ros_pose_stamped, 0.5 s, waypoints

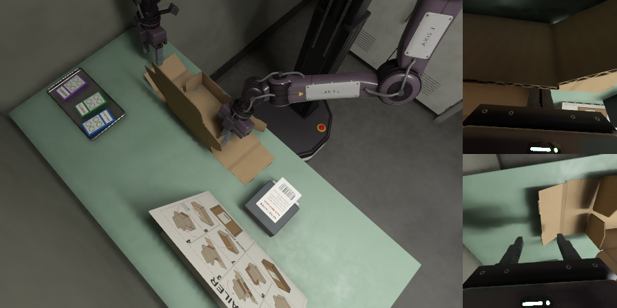R 495 -330 90, 24 6 -97, 3 100 7, 66. L 521 42 26, 58 -1 -82, 1 100 -1, 2. Base. Camera 760 314 902, -24 -24 -94, -72 70 1
right_pose: {position: {x: 0.4947, y: -0.3298, z: 0.0903}, orientation: {x: 0.018, y: 0.992, z: 0.034, w: 0.123}}
right_gripper: {position: 0.0657}
left_pose: {position: {x: 0.5213, y: 0.0419, z: 0.0261}, orientation: {x: 0.006, y: 0.953, z: -0.006, w: 0.302}}
left_gripper: {position: 0.0025}
base: {forward: 0.0000, left: 0.0000, turn_left: 0.000}

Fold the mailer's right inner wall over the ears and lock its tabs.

right_pose: {position: {x: 0.4950, y: -0.3468, z: 0.0663}, orientation: {x: 0.018, y: 0.992, z: 0.033, w: 0.124}}
right_gripper: {position: 0.0567}
left_pose: {position: {x: 0.5205, y: 0.0429, z: 0.0214}, orientation: {x: 0.007, y: 0.955, z: -0.008, w: 0.296}}
left_gripper: {position: 0.0045}
base: {forward: 0.0001, left: -0.0001, turn_left: -0.001}
